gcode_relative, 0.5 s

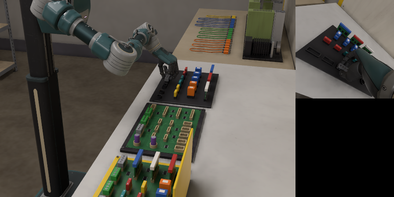R 460 116 35, 0 1 -100, 100 1 0, 18, tips 15 29 124, 24 62 125, 6 62 125, -10 40 66, -22 39 60. Base. Camera 792 -1431 697, -24 87 -44, 96 26 0

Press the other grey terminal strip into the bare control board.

G91 G1 X0.0 Y-4.5 Z27.9 A0.0 B0.0 C0.0 S0.6
M100 (thumb) 1.0 12.6 -3.4
M100 (index) -1.4 -6.2 -1.4
M100 (middle) 0.1 -5.8 -2.1
M100 (ring) 0.0 -0.1 -3.2
M100 (little) 0.7 0.0 -3.0
